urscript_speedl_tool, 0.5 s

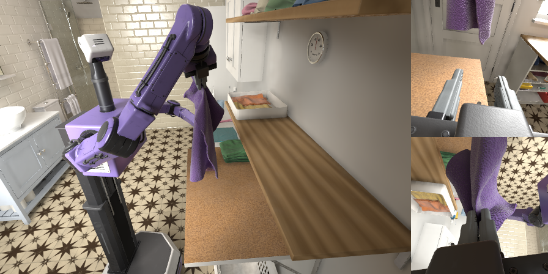R -21 167 676, 4 80 60, -95 22 -24, 7. L -45 560 888, -8 18 -98, -100 0 8, 46. Base. Camera 1647, -2 47 88, 100 3 0

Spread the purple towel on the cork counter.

speedl(in_tool([0.003, -0.002, 0.000, -0.04, -0.02, -0.05]), a=5) # right
rq_move(238) # right
speedl(in_tool([0.000, 0.000, 0.000, 0.00, 0.00, 0.00]), a=5) # left
rq_move(131) # left
set_base([0.000, 0.000, 0.000])
